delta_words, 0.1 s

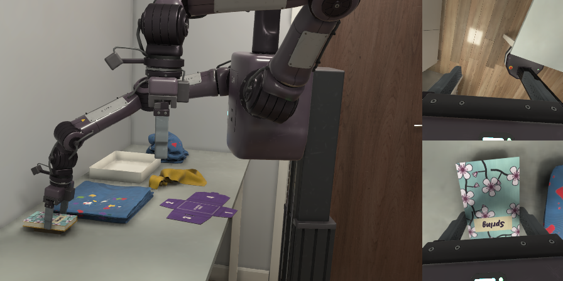R -462 597 1455, -15 99 3, 17 -1 99, 90. L -79 195 852, 0 100 0, -8 0 100, 110. Base. Camera 636, 1 21 98, 100 -5 0

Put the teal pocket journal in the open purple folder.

R up 20 ccw 1 close 10 L right 0 tipaway 0 B500500500
